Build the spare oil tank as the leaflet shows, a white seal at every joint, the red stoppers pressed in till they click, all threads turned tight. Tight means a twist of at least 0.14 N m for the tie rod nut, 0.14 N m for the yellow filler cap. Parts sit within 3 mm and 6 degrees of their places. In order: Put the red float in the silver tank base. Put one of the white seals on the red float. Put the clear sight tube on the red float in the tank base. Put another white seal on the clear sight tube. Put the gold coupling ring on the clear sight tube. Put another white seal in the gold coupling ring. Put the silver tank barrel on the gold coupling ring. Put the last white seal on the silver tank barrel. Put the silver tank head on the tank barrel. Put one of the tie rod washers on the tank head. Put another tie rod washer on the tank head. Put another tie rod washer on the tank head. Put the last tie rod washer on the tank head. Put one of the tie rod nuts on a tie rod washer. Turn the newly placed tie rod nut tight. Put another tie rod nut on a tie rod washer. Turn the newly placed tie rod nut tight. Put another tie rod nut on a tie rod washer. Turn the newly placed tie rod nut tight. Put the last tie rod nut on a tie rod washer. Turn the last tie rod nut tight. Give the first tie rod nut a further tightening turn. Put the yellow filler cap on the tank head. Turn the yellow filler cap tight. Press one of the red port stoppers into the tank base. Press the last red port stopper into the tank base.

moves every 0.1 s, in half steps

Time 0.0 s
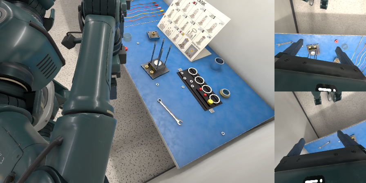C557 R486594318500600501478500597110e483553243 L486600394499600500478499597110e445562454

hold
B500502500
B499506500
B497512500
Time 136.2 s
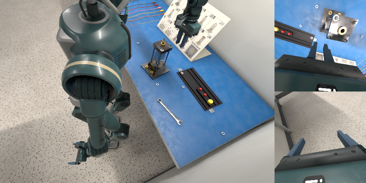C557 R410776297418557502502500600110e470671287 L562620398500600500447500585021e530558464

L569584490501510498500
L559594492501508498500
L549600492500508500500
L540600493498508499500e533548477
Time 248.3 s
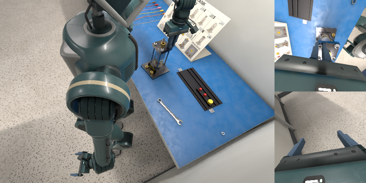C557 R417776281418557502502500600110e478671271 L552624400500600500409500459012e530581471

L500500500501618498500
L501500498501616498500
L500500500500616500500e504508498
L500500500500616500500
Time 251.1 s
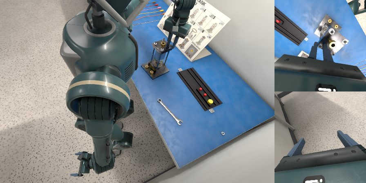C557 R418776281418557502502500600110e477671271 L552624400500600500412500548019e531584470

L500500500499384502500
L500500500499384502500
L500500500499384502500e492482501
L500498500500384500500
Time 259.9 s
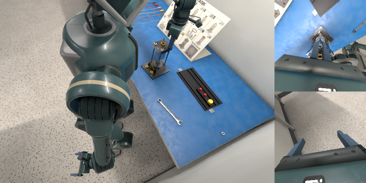C557 R417776281418557502502500600110e477671272 L552624400500600500449500414012e529578471

L500500500501612498500
L500500500501612498500
L500500500500612500500e503510500
L500500500500612500500
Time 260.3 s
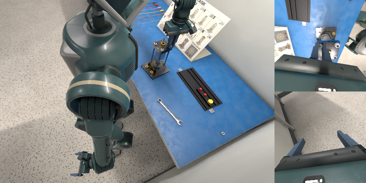C557 R417776281418557502502500600110e477671271 L552624400500600500403500477012e530581471

L500500500501612498500
L500500500501612498500
L500500500501612498500e504506498
L500500500500606500500
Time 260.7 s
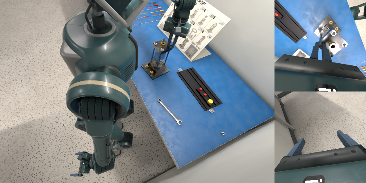C557 R418776281418557502502500600110e478671271 L552624400500600500416500554012e531584470

L500500500500568500500
L500500500500528500500
hold
hold
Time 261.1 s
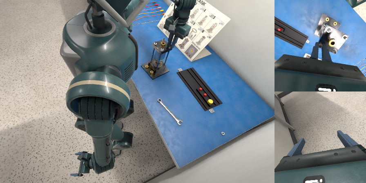C557 R417776281418557502502500600110e477671271 L552624400500600500429500571012e532585470

L500500500500498500510
L500500500500488500507
L500500500500454500500
L500500500500420500500
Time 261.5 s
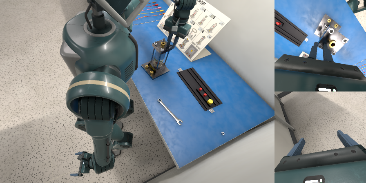C557 R417776281418557502502500600110e477671271 L552624400500600500420500560019e532584470

L500500500500400500500
L500500500500396500500e493484502
L500500500498396499500
L500500500498396499500
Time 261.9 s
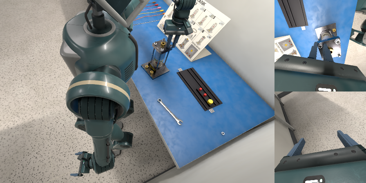C557 R417776281418557502502500600110e477671271 L552624400501600500401501483019e530582471

L500500500499396502500
L500500500499396502500e494482498
L500500500500396500500
L500498500500398500500
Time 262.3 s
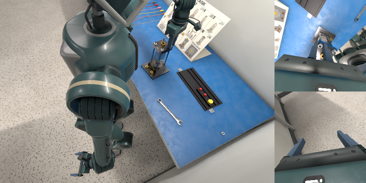C557 R417776281418557502502500600110e477671271 L552624400500600500439500421019e529579471

L500500500499416502500
L500500500500438500488
L500500500500464500500
L500498500500490500500
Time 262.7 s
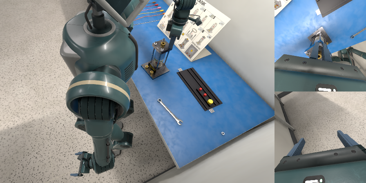C557 R417776281418557502502500600110e477671271 L552624400500600500474500403012e529578471

L500500500500524500500
L500500500500554500500
L500500500500582500500e503506500
L500500500500602500500
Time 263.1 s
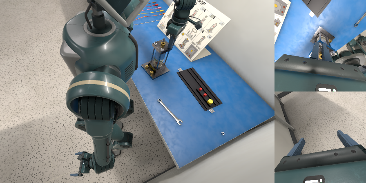C557 R418776281418557502502500600110e477671271 L552624400500600500443500418011e529579471

L500500500501612498500
L500500500501614498500
L500500500501616498500e504508498
L500500500501614498500
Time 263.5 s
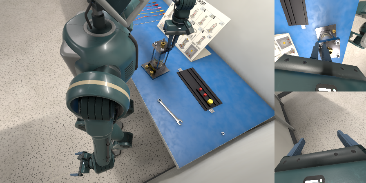C557 R417776281418557502502500600110e477671272 L552624400500600500400500495011e530582471

L500500500501600498500
L500500500500584500500
L500500500500568500500
L500500500500554500500
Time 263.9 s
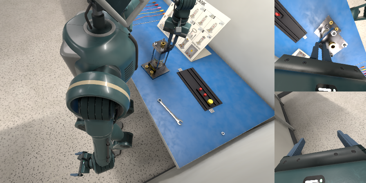C557 R417776281418557502502500600110e477671271 L552624400500600500413500549011e531584471

L500500500500532500500
hold
hold
L500500500500502500510
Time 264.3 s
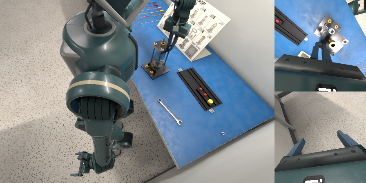C557 R417776281418557502502500600110e477671271 L552624400500600500417500556011e531585471

L500500500500502500507
hold
hold
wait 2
L500488500
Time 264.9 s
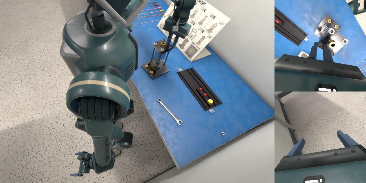C557 R417776281418557502502500600110e477671271 L552624400500600500418500557018e531585471

L500476500
L498472499
L498476499e498482496
L500486500
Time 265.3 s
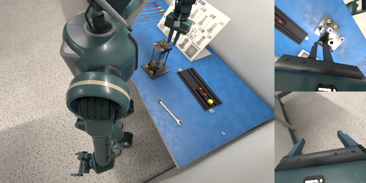C557 R417776281418557502502500600110e477671271 L552619400500600500418500557018e531582470

hold
hold
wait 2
Le494488501
Le483464502
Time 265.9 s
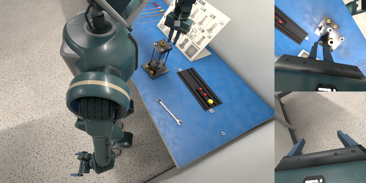C557 R417776281418557502502500600110e477671271 L552619400500600500418500557018e531581470

Le476450502
Le474448500
L502500501e474448498
Le471444495
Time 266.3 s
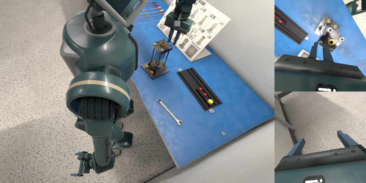C557 R417776281418557502502500600110e477671272 L552619400500600500418500557018e526570470

Le469444491
L500498500501498498500e470446490
Le471446485
L502500501e466442481
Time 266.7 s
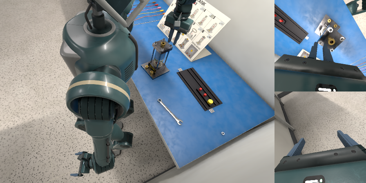C557 R418776281418557502502500600110e477671271 L552619400500600500418500557018e520559468

L502500501e464442477
L502498501498500499500e465444473
Le463444469
Le464442462
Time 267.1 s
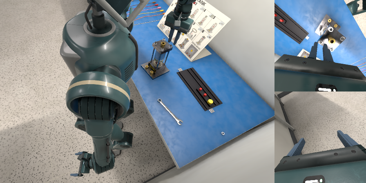C557 R417776281418557502502500600110e478671271 L552619400500600500418500557018e512547462

Le471454465
hold
L502500501
L502500501
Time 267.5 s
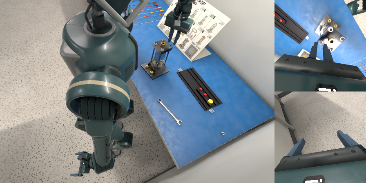C557 R417776281418557502502500600110e477671271 L552619400500600500418500557018e509541458

hold
hold
Le507510508
L498500499e520530523
Le530548533
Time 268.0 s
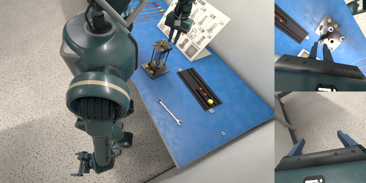C557 R417776281418557502502500600110e477671271 L552618400500600500418500557018e510544460

L500502500e534554534
Le532554530
Le533554526
L498500499e531554522
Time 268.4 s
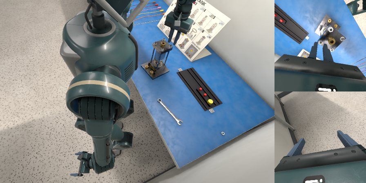C557 R417776281418557502502500600110e477671271 L552619400500600500418500557018e517555466

Le531552516
L498502499e529554515
Le529554512
L500502500502502501500e528550506
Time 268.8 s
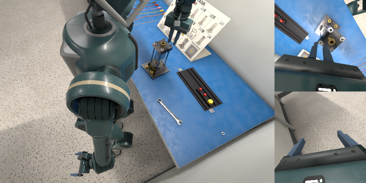C557 R417776281418557502502500600110e477671271 L552619400501600500418501557018e523566470

L498500499e529548502
Le527548501
L503498492497496500503e528546496
L516496469494486505500
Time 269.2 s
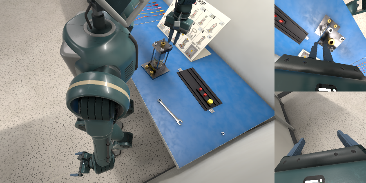C557 R418776281418557502502500600110e477671271 L552618400500600500417500556019e529576470

L531496443489478507500
L542502423487470507500
L547508417485466506500
L549514417484466505500
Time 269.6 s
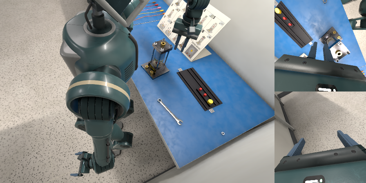C557 R417776281418557502502500600110e477671271 L560619386496599491408500539021e538576461

L551518415482466504500
L550520412482464504500
L550520412482464501500
L551522415482464501500
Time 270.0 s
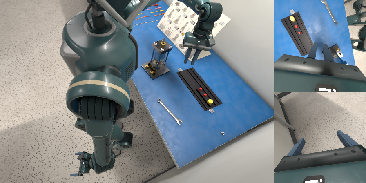C557 R417776281418557502502500600110e477671271 L570623368497597478401500514021e546578450

L552524416482466501500
L552526416481466498500
L552528416481464495500
L551528418481464495500
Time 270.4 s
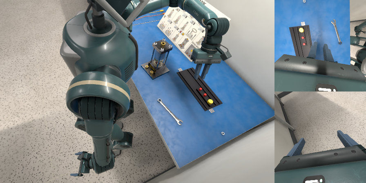C557 R417776281418557502502500600110e477671271 L581628350504594465401501489021e552582439

L552530419481466495500
L554532420482466494500
L554534420483464492500
L553534422483464492500
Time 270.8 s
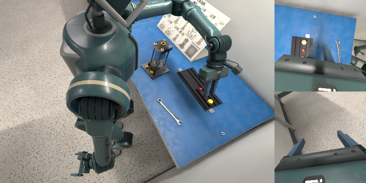C557 R417776281418557502502500600110e477671271 L592635333517589457407501464021e556586427

L552536424482466491500
L552542426483466489500
L551544428484466488500
L548548431484466488500
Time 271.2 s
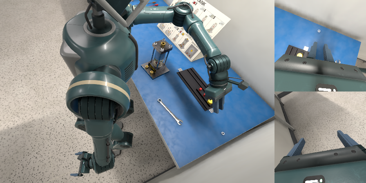C557 R417776281418557502502500600110e477671271 L602643318533582454419500442021e558591413

L546554437485464486500
L542562446488466486500
L536564457488468486500
L526556470489474489500e491536450
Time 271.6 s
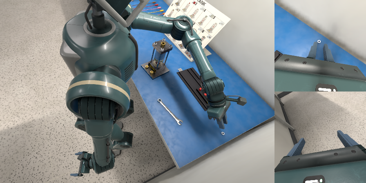C557 R417776281418557502502500600110e477671271 L610654307549575456433501426021e557599398

L518542481492480491500e491526463
L509520492
hold
hold
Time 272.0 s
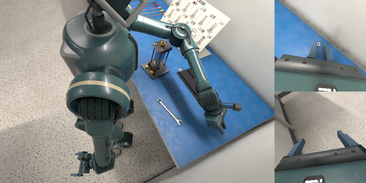C557 R417776281418557502502500600110e478671271 L613661303558571459442500418021e556602394

hold
hold
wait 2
L518516493500498500500
L531532486500494500500
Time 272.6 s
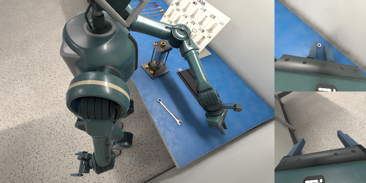C557 R417776281418557502502500600110e478671271 L615663303558571460443500418021e556603393

L525536487
L511528493
L503516500
L500506500
